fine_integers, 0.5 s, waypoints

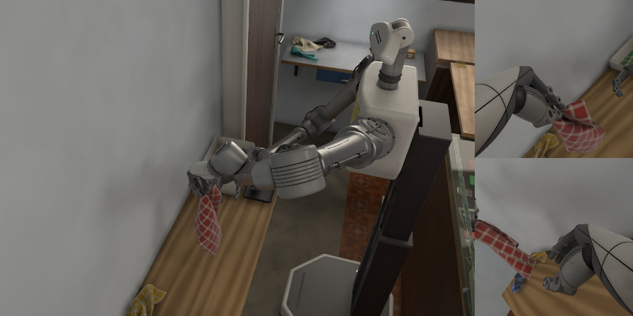R 528 141 174, -26 93 -25, 96 26 -2, 36, tips 14 25 134, 25 77 136, 7 77 136, -12 77 131. L 551 317 378, 0 0 -100, -97 26 0, 0, tips 17 -42 134, 27 -53 135, 7 -53 136, -12 -52 132. Base. Camera 178 1222 1371, 21 -72 -66, -96 -29 1
52775,14096,17430,-11785,-15208,-8886,3610,1432,2458,13387,2476,7661,13554,663,7714,13553,-1163,7749,13125,55094,31653,37816,19116,-24906,56,0,1718,-4230,13419,2745,-5264,13527,730,-5312,13574,-1151,-5156,13178,0,0,0

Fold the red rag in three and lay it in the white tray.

52584,12995,19430,-10685,-12243,-10589,3710,1449,2464,13389,2474,7656,13556,661,7717,13549,-1161,7768,13160,55670,29738,45816,19078,-25009,-42,0,1959,-6502,12480,2106,-3973,12961,605,-4495,13150,-1152,-5150,13178,-1,0,-4
